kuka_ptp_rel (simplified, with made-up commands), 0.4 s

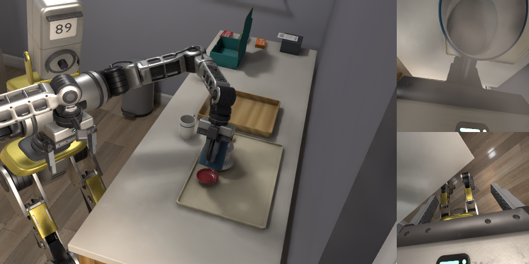R joints 134 39 -95 113 -50 98 -106, 317 -126 272, 0 0 -100, 0 -100 0, 110. L joints 117 65 -110 100 -67 77 -37, 457 282 141, 12 -31 -94, 93 36 0, 14. Torso joints 307. Base. Camera 1074 -564 1005, -50 63 -59, 73 68 10

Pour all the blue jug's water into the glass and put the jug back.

L: PTP_REL {A1 -1.19, A2 6.24, A3 2.36, A4 -0.06, A5 5.03, A6 -2.70, A7 -6.07}
L: GRIP(0.0)
